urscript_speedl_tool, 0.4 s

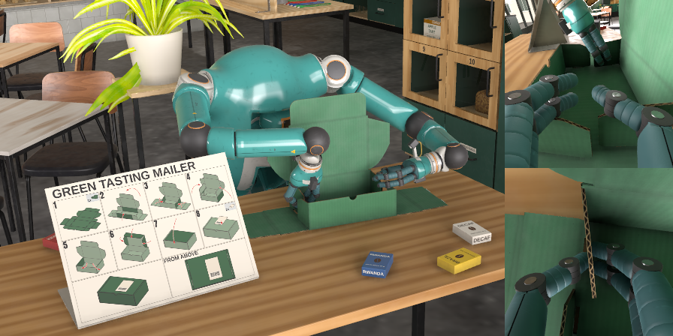R 85 797 1904, -19 89 42, 90 -1 43, 0, tips 0 -6 144, 12 8 146, -12 9 147. L 307 748 1931, -95 14 -28, -26 14 96, 14, tips 0 12 142, 12 -20 146, -12 -19 145. Base. Camera 1608, -2 34 94, 100 5 0

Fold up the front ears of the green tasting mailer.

speedl(in_tool([0.003, 0.001, -0.004, 0.00, 0.00, 0.00]), a=5) # right
rq_move(248) # right
set_thumb([0.000, -0.064, 0.032]) # right
set_index([0.000, 0.058, 0.022]) # right
set_middle([0.000, 0.067, 0.031]) # right
speedl(in_tool([0.000, 0.000, 0.000, 0.00, 0.00, 0.00]), a=5) # left
rq_move(203) # left
set_thumb([0.000, 0.000, 0.000]) # left
set_index([0.000, -0.002, 0.000]) # left
set_middle([0.000, 0.000, 0.000]) # left
set_base([0.000, 0.000, 0.000])
